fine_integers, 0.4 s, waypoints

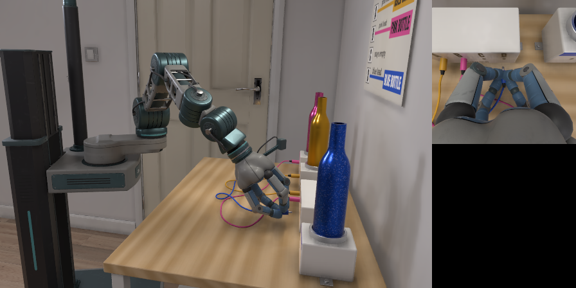R 565 -448 47, 59 -22 -78, -76 -47 -44, 9, tips 0 -11 153, 7 0 152, 0 17 156, -18 0 156. Base. Camera 298 -1216 409, 12 96 -24, 99 -12 2
56472,-44788,4712,-23896,15287,-9782,905,0,-1096,15269,716,0,15157,0,1709,15609,-1829,0,15648,0,0,0

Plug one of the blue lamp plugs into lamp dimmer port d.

56876,-45087,4692,-23889,15308,-9809,0,0,-196,14750,-750,0,14124,0,-835,14008,865,0,14034,-2,-2,-2
